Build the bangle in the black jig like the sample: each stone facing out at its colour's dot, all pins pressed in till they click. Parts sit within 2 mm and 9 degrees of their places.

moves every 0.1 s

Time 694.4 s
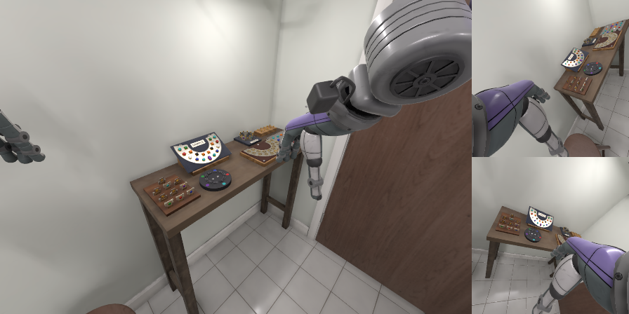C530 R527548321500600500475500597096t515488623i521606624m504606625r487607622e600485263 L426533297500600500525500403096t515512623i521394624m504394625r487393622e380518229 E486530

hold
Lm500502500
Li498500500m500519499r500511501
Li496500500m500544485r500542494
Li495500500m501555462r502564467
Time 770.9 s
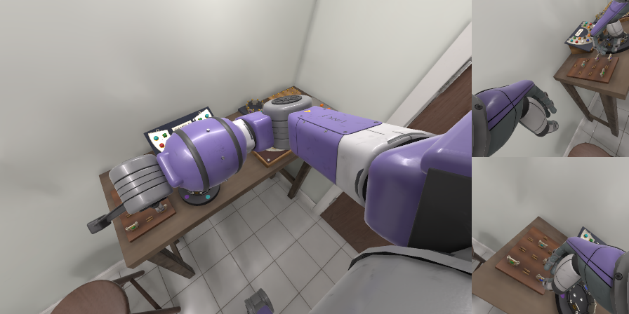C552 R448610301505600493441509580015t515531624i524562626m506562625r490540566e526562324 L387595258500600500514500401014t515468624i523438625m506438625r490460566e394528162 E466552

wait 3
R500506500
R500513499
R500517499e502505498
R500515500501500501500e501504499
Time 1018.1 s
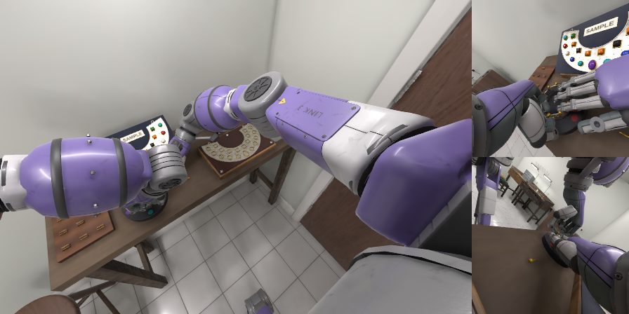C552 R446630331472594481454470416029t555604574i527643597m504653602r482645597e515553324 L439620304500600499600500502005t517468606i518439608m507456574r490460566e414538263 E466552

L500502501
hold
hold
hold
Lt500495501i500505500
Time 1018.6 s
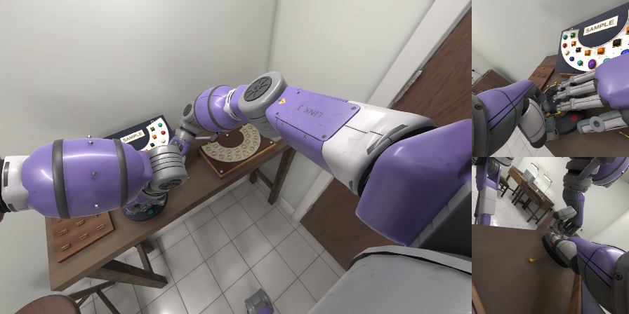C552 R446630331472594481454470416029t555604574i527643597m504653602r482645597e515553324 L439620304500600499600500502005t517468606i518439608m507456574r490460566e414538263 E466552

Ri506486513
Lt500496500i501505500
Lt500503499i501506499
Li501505499
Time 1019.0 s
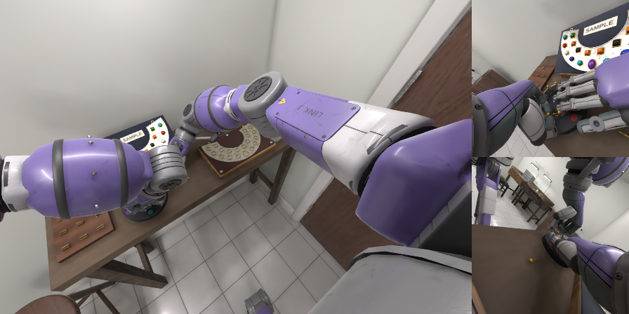C552 R446630331472594481454470416030t555604574i527644597m504653602r482645597e515553324 L440620304500600499600500502000t517465607i519445608m507456574r490460566e414538263 E466552

Lt500501499i500501499
Lt501494497i501504497m500500498r500500498
Lt502488494i502509494m500500497r500500497
Lt502485492i502512492m500500497
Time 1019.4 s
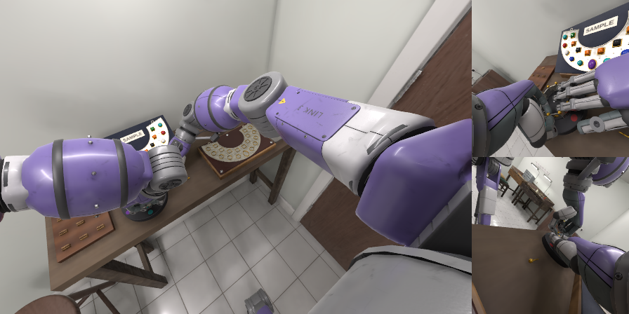C552 R446630331472594481454470416030t555604574i527644597m504653602r482645597e515553324 L439620304500600499600500502000t517464605i519448607m507456573r490460564e414538263 E466552

Lt502487493m500500497r500500497
Lt502486493i503512493m500500497r500500497
Li502512493m500500497
Lm500500497r500500497
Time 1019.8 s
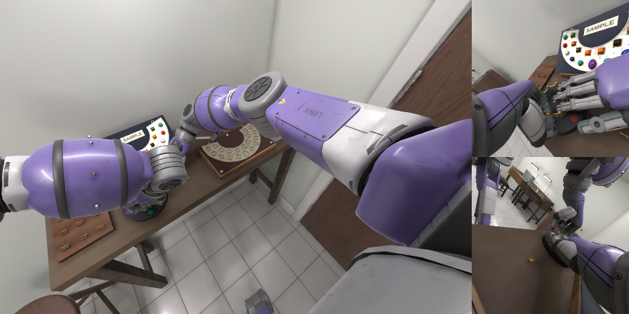C552 R446630331472594481454470416030t555604574i527644597m504653602r482645597e515553324 L439620304500600499600500502000t517463606i519448606m507456569r490460561e414538263 E466552

Lt502486492m500500497
Ri507485513 Lm500500497r500499497
hold
Lm500500497r500499498
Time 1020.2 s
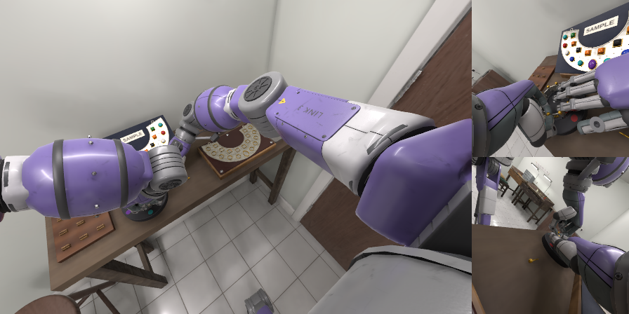C552 R446630331472594481454470416029t555604574i527643597m504653602r482645597e515553324 L439620304500600499600500502000t517463606i519448606m507456565r490459558e414538263 E466552

Ri507486513
hold
Lm500499499r500499499
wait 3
L501498500
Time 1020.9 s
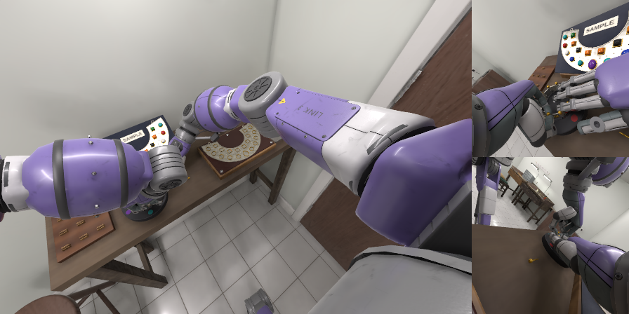C552 R446630331472594481454470416029t555604574i527643597m504653602r482645597e515553324 L439620304500600499600500502000t517463606i519448606m507455563r490458556e414538263 E466552

hold
L501497501
L501496500
L501495500
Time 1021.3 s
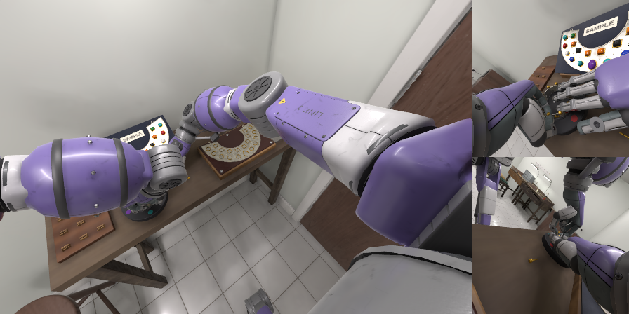C552 R446630331472594481454470416030t555604574i527644597m504653602r482645597e515553324 L439620304500600499600500502000t517463606i519448607m507455563r490458556e414538263 E466552

hold
L500495501
hold
hold
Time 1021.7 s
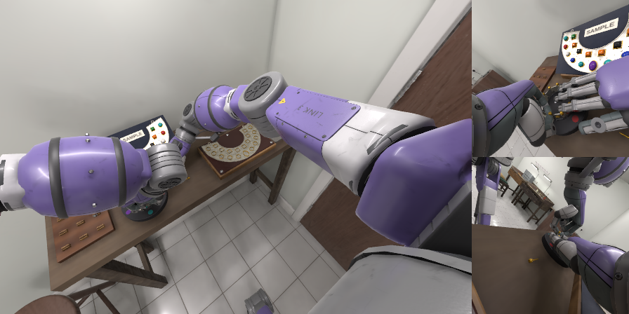C552 R446630331472594481454470416029t555604574i527643597m504653602r482645597e515553324 L439619304500600499600500502000t516461606i519449607m507455563r490458556e414537263 E466552

L501498501t504485491i503514491r499499500
hold
hold
Ri507486512
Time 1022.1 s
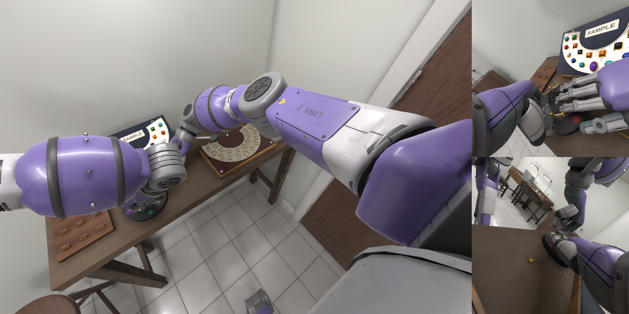C552 R446630332472594481454470416029t555604574i527643597m504653602r482645597e515553325 L439618304500600499600500502000t516460606i519450607m507455563r489457556e414537263 E466552

Lt504484490i503514490
L500500501
hold
Lt504485491
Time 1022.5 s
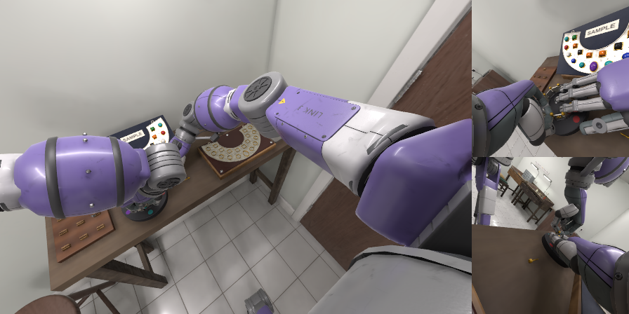C552 R446630331472594481454470416029t555604574i526643597m504653602r482645597e515553324 L439618304500600500600500502000t516460606i520451607m507455563r489457556e414537263 E466552

Rr500500501
hold
Lt504484490i503514489
Rr500497503
Rr500496504 Lt504485490
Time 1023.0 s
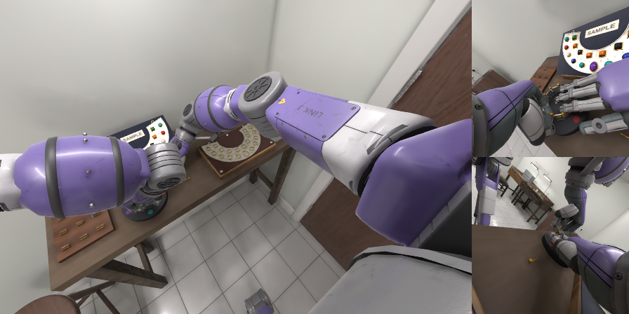C551 R446630331472594481454470416029t555604574i526642598m504653602r483645598e515553325 L439618304500600500600500502000t515460606i520451608m507455563r489457556e414537263 E466552

Ri508487512r499497502 Lt503490494i502507494m499501503r501501503
Rr499501499 Lt502498499i501500499m499501506r501502506
Rr498503497 Lt502505500i500493501m500503506r501503507
Ri508487512r498503497 Lt502511500i499488501m500500506r500502506
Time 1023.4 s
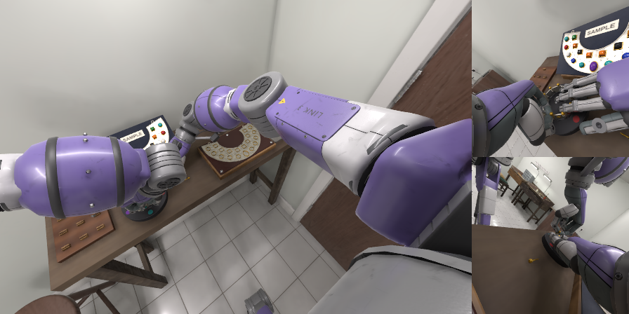C552 R446630331472594481454470416029t555604574i527643597m504653602r483644599e515553324 L439618304500600500600500502000t516460606i520449607m506457568r490459561e414537263 E466552

Rr499502497 Lt502514501i499486500m500500506r500501504
Rr499502497 Lt502512501i499492500
Rr499501498 Lt500503500i499498500
Rr500499500 L501498502t500496499r500500501
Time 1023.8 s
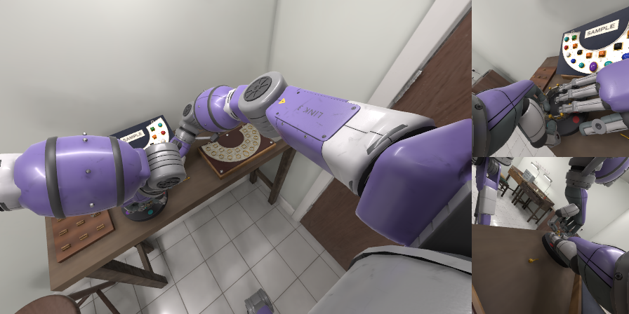C552 R446630331473594481454470416030t555604574i527644597m504653602r482647595e515553324 L439618304500600500600500502013t518474607i518436608m506457574r490460565e414537263 E466552

R505508502r500498502 L502496503t500494498m500500501
Rr501499502 L502496505t500495499i500501500
L502498505
hold
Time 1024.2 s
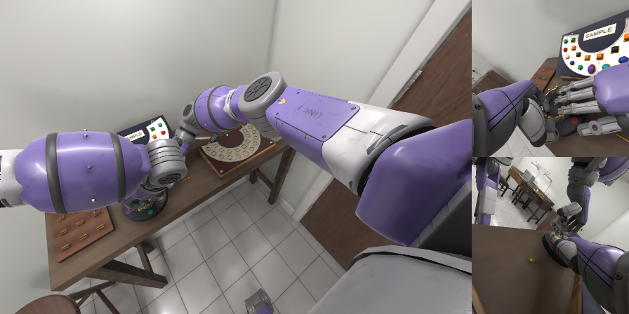C552 R446630331472594481454470416030t555604574i527644596m504653602r483646597e515553324 L440617305500600499600500502006t518468605i518437608m506457574r490460566e414536263 E466552

Lt500500501
Lt500500501
L500500501
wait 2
L500489500
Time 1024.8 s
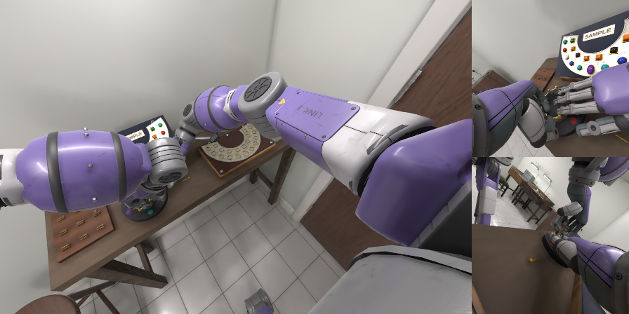C552 R446630331472594481454470416030t555604574i527644596m504653602r483645597e515553324 L440617305500600499600500502005t517468606i518438608m506457574r490460566e414536263 E466552

Ri508486513 L499478499501503500500
L497475495503517501500
L495482490505532503500e480474483
L493488488507541504500e474474475
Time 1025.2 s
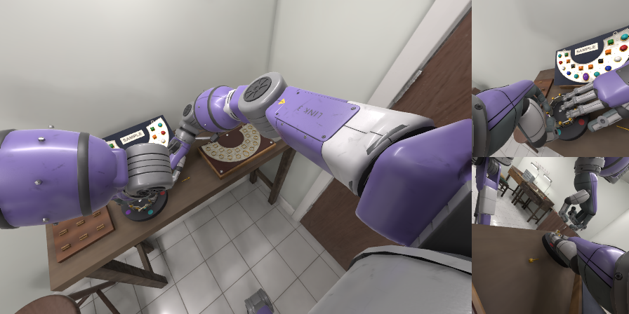C552 R446630331472594481454470416030t555604574i527644596m504653602r483645597e515553324 L438608303498600505596503473005t517468606i518438608m506457574r490460566e409529259 E466552

L493492488508543503500e471477468
L493494487508544501500e464489455
Ri507485514 L494494488507540500500e462502445
L494494489506529500500e470508450
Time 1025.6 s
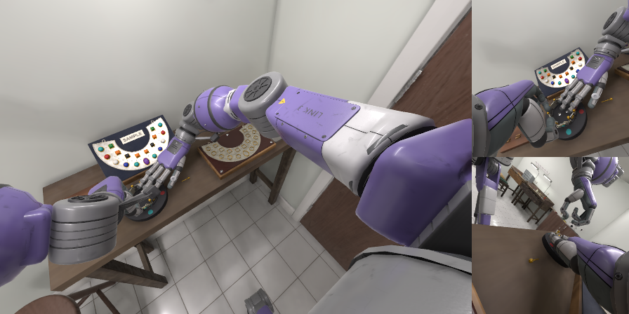C552 R446630331472594481454470416030t555604574i527644596m504653602r483645597e515554325 L436605298502599516565511425005t517468606i518438608m506457574r490460566e395523242 E466552

L494495492504517500500e481504464
L497498496e490502481
hold
L500500501500500500500
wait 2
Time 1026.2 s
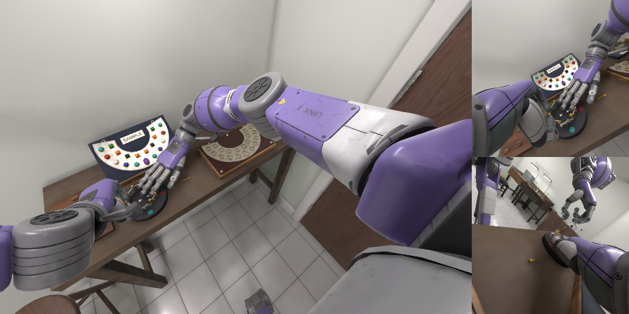C552 R446630331472594481454470416030t555604574i527644597m504653602r483645597e515553324 L435604296504598518558513419005t517468606i518438608m506457574r490460566e390525233 E466552

Ri507485513 Lt500503504i499496506m500500504
Lt500515514i498482515m499496521
Lt500528518i500468517m498473543
Lt499538512i505464509m498449545
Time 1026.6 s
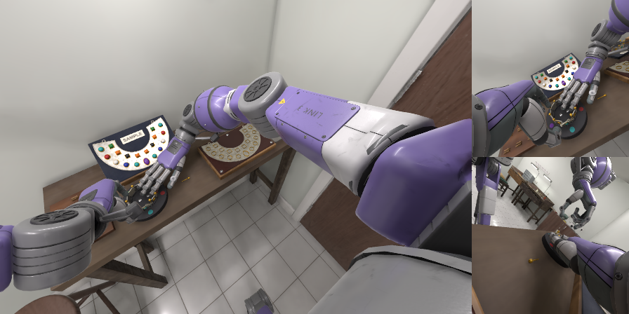C552 R446630331472594481454470416029t555604574i527643597m504653602r483645597e515553324 L434604296504598518558513419045t518488623i517412626m505445608r490460566e390525233 E466552

Lt499530503i506478501m500443528
Lt498517498i506489498m502461508
Lm502482500
hold
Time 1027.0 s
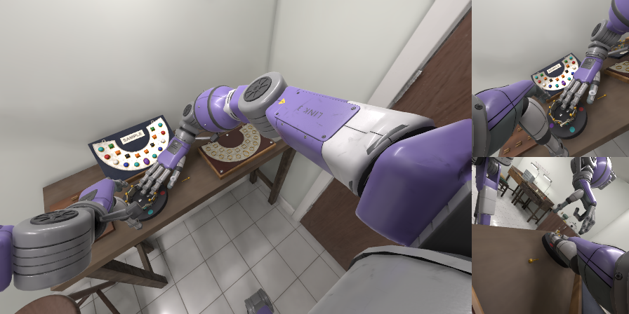C552 R446630331472594481454470416029t555604574i527643597m504653602r483645597e515553324 L434604296504598518558513419096t515511623i524394624m506395625r490460566e390525233 E466552

hold
Lt500501500
hold
Lt500489501i500505501m500505500
Ri508486513 Lt500487502i500510501m500510500
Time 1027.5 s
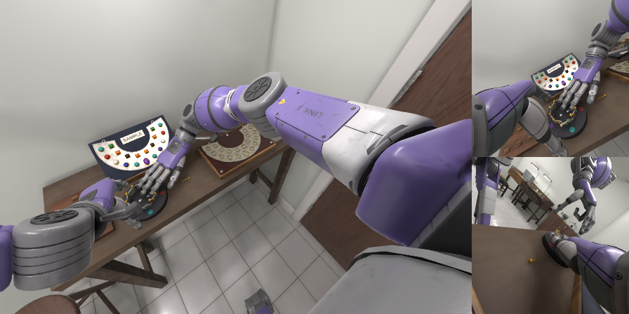C552 R446630331472594481454470416029t555604574i527643597m504653602r483645597e515553324 L434604296504598518558513419094t515507624i524398625m506397625r490460566e390525233 E466552

Lt500488501i500512501m500512500
Ri508487513 Lt500489500i500512500m500512500
Lt500489500i500511500m500512500
Ri507487513 Lt500489500i500511500m500512500
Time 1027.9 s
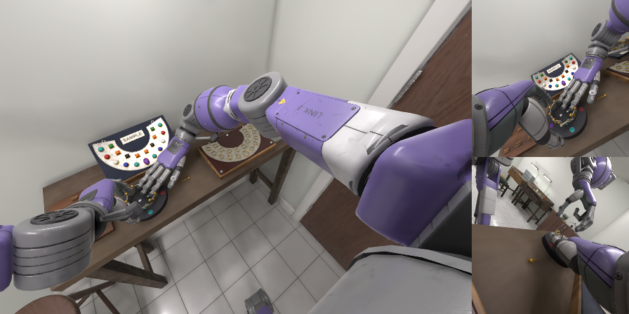C552 R446630331472594481454470416030t555604574i527645596m504653602r483645597e515553324 L434604296504598518558513419064t515492625i524413626m506412625r490460566e390525233 E466552

Ri507485514 Lt500488500i500511500m500512500
Ri507485514 Lt500490500i500511500m500512500
Lt500491500i500512500m500512500
Ri507487512 Lt500491500i500513500m500512500
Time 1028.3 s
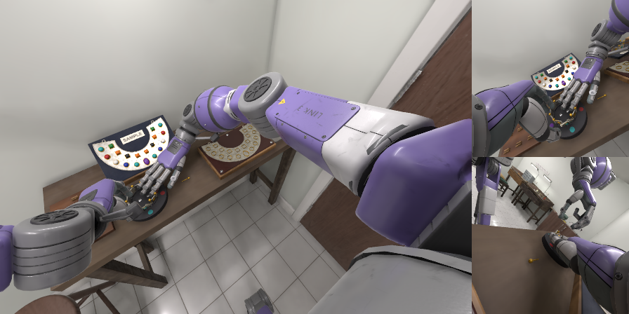C552 R446630331472594481454469416030t555604574i527644596m504653602r483645597e515553324 L434604296504598518558513419038t515480625i524427626m506428626r490460566e390525233 E466552

Lt500490500i500513500m500512500
Ri507486512 Lt500490500i500506500m500506500
Ri507485513 Lt500496500i500505500m500505500
Lt500495500
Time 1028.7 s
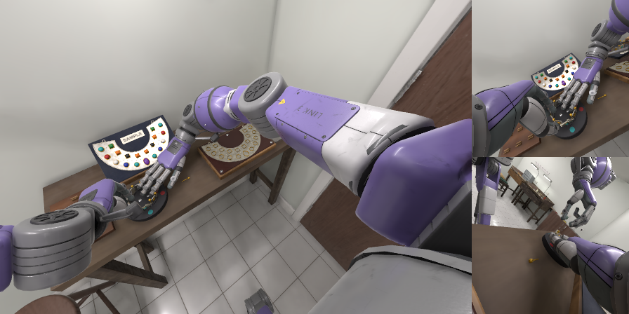C552 R446630331472594481454470416029t555604574i527643597m504653602r483645597e515553324 L435604296504598518558513419019t515471625i524437626m506437626r490460566e390525233 E466552

Ri507485513r499500499 Lt500494498i500505499m500504499
Lt500498500i500501500m500501500
Rr499500500
Ri507485513 Li500498500
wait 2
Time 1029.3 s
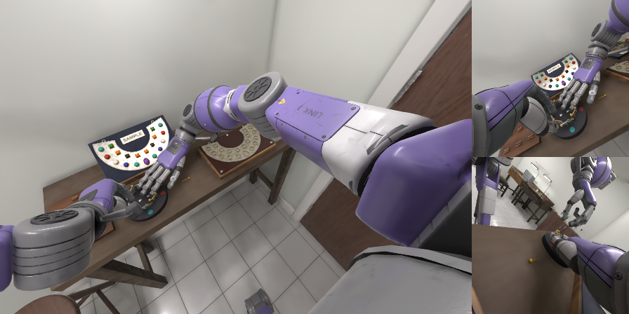C552 R446630331472594481454470416029t555604574i527643597m504653602r482645597e515553324 L434604296504598518558513419016t515469625i524438625m506439626r490460566e390525233 E466552

Li500498501
Lt499508501i499489502m500506494
Lt500523502i498473503m499518477
Lt500536500i495464499m500518461
Ri506485514r500499501 Lt500535497i495468496m500508461
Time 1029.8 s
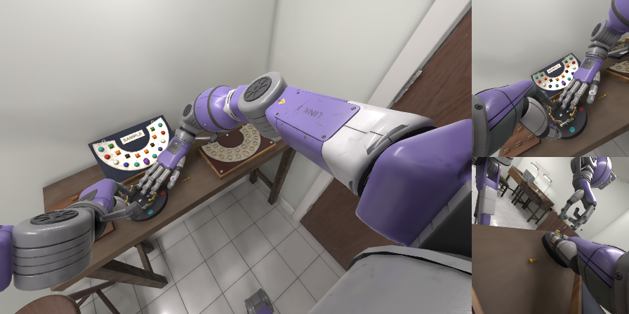C552 R446630331472594481454470416029t555604574i527643597m504653602r482645597e515553324 L434604296504598518558513419041t515489627i522412629m505456602r490460566e390525233 E466552

Lt500523496i494482495m501502475
Li496491497
Ri506485513 Lm501500494
hold
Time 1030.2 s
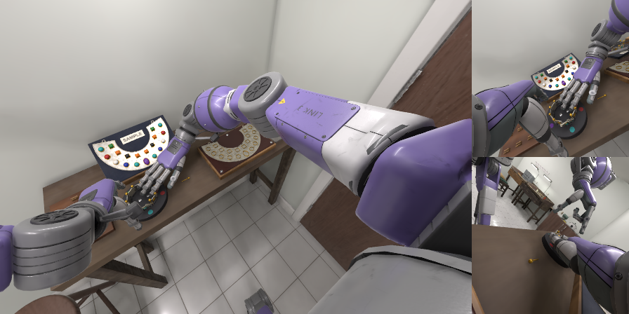C552 R446630331472594481454470416029t555604574i527643597m504653602r483644598e515553324 L434604296504598518558513419071t515512623i516394624m506457577r490460566e390525233 E466552

L501500501501500500500t500495501i499505501
Ri507486513 L501500500502500499500t500489502i499511502e497507494
Rr500500499 L501501500504500499500t500487501i499511501e496512491
L500501500504500499500t500489499i500512497e496514490
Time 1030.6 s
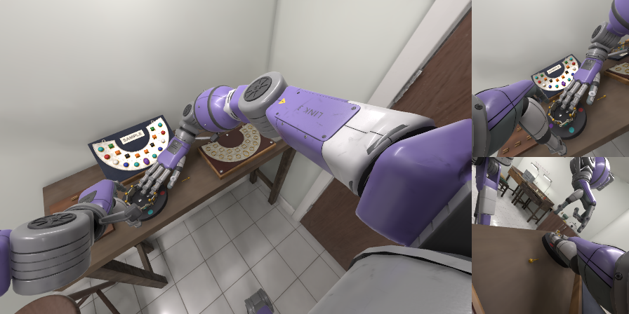C552 R446630331472594481454470416030t555604574i527644596m504653602r483644598e515553324 L435604296505598521558514420057t515502625i515404626m507456574r490460566e389527231 E466552

L500501500505500499500t500490493i500511491e497513491
L500502500504500499500t500489487i501512485
L500502501505500500500t501489484i501511485
Rr500500501 L500503501505499500500t501490488i501510491
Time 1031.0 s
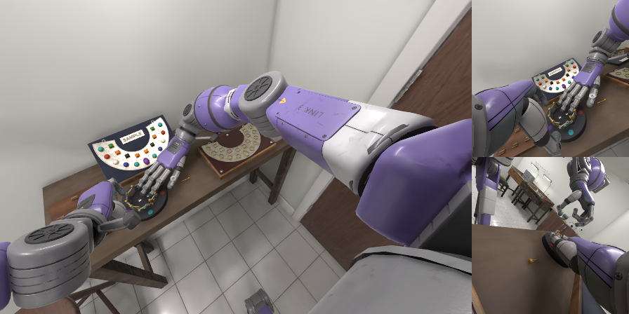C552 R446630331472594481454470416030t555604574i527644597m504653602r483644597e515553325 L435604297506596527558519421034t516488613i516421611m507456574r490460566e388531228 E466552

L501504500505499499500t501488494i501510497
L501504501504500499500t501490498i501511500
L501505501504500499500t501489499i501512500
L501505502504500500500i501505499
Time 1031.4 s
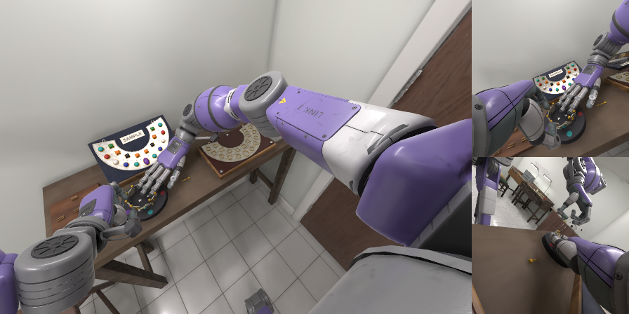C552 R446630331472594481454470416030t555604574i527644597m504653602r483645598e515553325 L435605297507594533559523423015t517475607i517434608m507456574r490460566e388534226 E466552

L501506501505500500500i501505500
L501506502505500499500t500496500
L501507502505500499500t500503499i501503499e500516492
L501507502504500499500t501495497i502511495m500500498r500500498e501518491
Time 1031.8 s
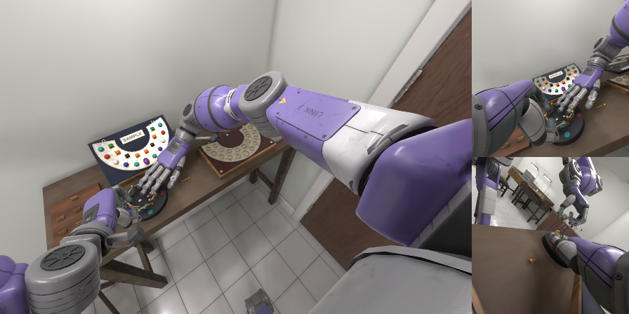C552 R446630331472594481454470416030t555604574i527644597m504653602r483645598e515553325 L435608298507591540559528424007t517470606i518439608m507456574r490460566e388539225 E466552

L501508501504499499500t501499500i500501500m499500500r499500500
L501508502504499500500t500497501i499498501r500500501
L501507502505500500500t500499501r500500501
L502507502505500499500
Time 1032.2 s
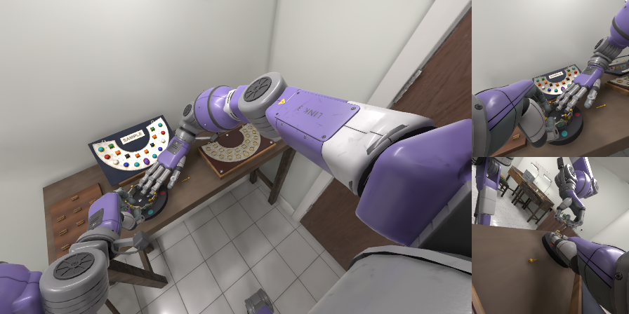C552 R446630331472594481454470416030t555604574i527644597m504653602r483645598e515553324 L436611298508589545560532427004t518468606i518440607m506456574r490460566e389545223 E466552

Ri506484514 L501507501505500499500
L501506501504500499500
L501504501504500499500
L501503501505500499500
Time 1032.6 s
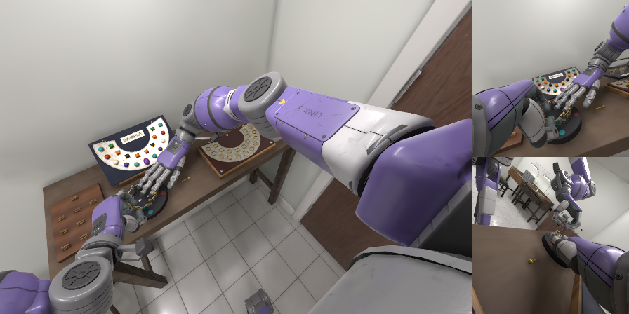C552 R446630331472594481454470416029t555604574i527643597m504653602r483645598e515553324 L436613299509586551560536429004t518467606i518439607m506456574r490460566e389549222 E466552

Ri506485512 L501502501504500500500
L500502501
L500501501
Ri507487512
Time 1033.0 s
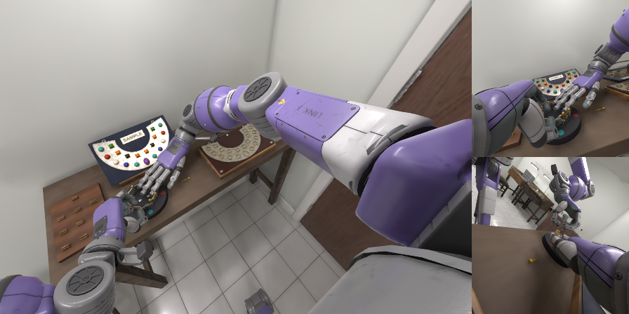C552 R446630331473594481454470416029t555604574i527643597m504653602r483645598e515553324 L436614299509584554560538430004t518467606i518439607m506456574r490460566e389550221 E466552

Rr499500500
hold
Ri507486513
Ri507485514r499500500
hold
L500501501
Rr500500499 L501503503
L501505504500499500500
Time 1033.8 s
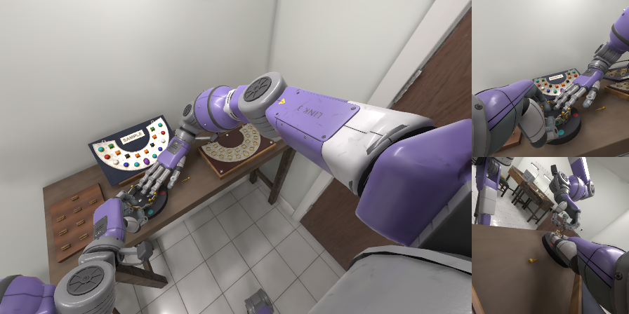C551 R446630331472594481454470416029t555604574i527643597m504653602r482645598e515553324 L436614299509584554560539430004t518467606i518439607m506456574r490460566e390551221 E466552

L501505504
Rr500501500 L501505504
L501505504
Rr500500501 L501505504
